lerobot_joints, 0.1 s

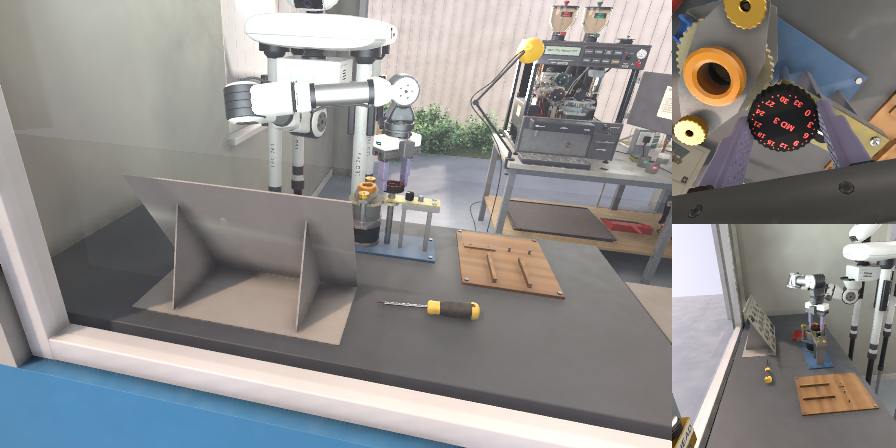R joints 13 104 -76 117 -71 96 61, 519 306 176, 0 1 -100, -70 71 1, 55. Torso joints 625. Base. Camera 1499 366 517, -89 -18 -43, -22 97 4
{"j1.pos": 13.5, "j2.pos": 104.1, "j3.pos": -75.8, "j4.pos": 116.7, "j5.pos": -71.0, "j6.pos": 95.5, "j7.pos": 61.1, "grip.pos": 50, "t1.pos": 624.5, "forward.pos": 0.0, "left.pos": 0.0, "turn_left.pos": 0.0}

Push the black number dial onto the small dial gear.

{"j1.pos": 13.5, "j2.pos": 103.8, "j3.pos": -76.5, "j4.pos": 117.1, "j5.pos": -71.6, "j6.pos": 95.0, "j7.pos": 61.3, "grip.pos": 35, "t1.pos": 624.5, "forward.pos": -0.1, "left.pos": 0.1, "turn_left.pos": 0.0}
